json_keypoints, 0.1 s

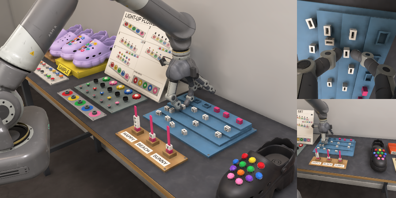R 628 205 39, 0 0 -100, 90 44 0, 16, tips 0 -21 176, 30 123 158, 0 18 178, -30 125 157. Base. Camera 277 -920 666, 18 87 -45, 97 -23 -7
{"arm": {"points": [628.0, 205.7, 159.3, 611.8, 197.6, 39.3, 643.8, 213.2, 39.2], "thumb": [0.0, -20.9, 176.1], "index": [30.3, 123.4, 158.3], "middle": [0.0, 18.1, 177.9], "ring": [-30.3, 124.9, 156.6]}, "base": [0.0, 0.0, 0.000]}

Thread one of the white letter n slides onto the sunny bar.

{"arm": {"points": [627.8, 205.8, 158.2, 614.3, 199.0, 38.2, 640.9, 211.9, 38.2], "thumb": [0.0, -15.9, 176.1], "index": [30.3, 125.2, 157.0], "middle": [0.0, 14.1, 177.9], "ring": [-30.3, 124.6, 157.1]}}
